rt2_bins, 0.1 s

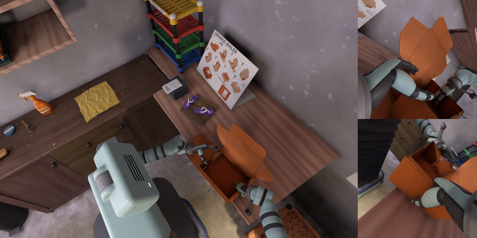R 434 -125 839, 1 -10 -99, -5 99 -10, 7, tips 13 40 103, 18 58 105, 4 61 105. L 415 81 906, 3 -100 3, -99 -4 -15, 65, tips 17 -2 105, 18 -80 105, 5 -80 105. Base. Camera 157 -247 1941, 20 51 -84, 84 -53 -12

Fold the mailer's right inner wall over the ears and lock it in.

0 128 128 128 128 128 128 254 127 126 129 128 129 128 128 128 128 128 128 128 128 128 128 41 128 128 128 128 128 128 128 128 128 128 128 128
